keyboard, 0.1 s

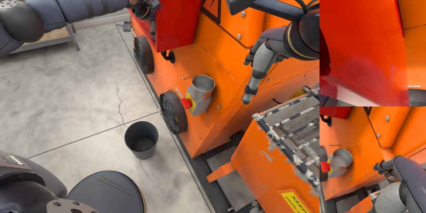R 196 235 236, 0 100 0, 37 0 93, 96, tips 15 -12 123, 21 106 124, 4 106 125, -13 107 122, -28 104 102. L 18 395 626, 19 97 -12, -65 3 -76, 8, tips 17 -31 106, 18 -63 108, 6 -43 74, -10 -40 66, -21 -39 60. Camera 1406, 1 83 56, 100 -2 0

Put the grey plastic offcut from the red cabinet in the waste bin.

L> d2 f4 s1 i1 j1 x1
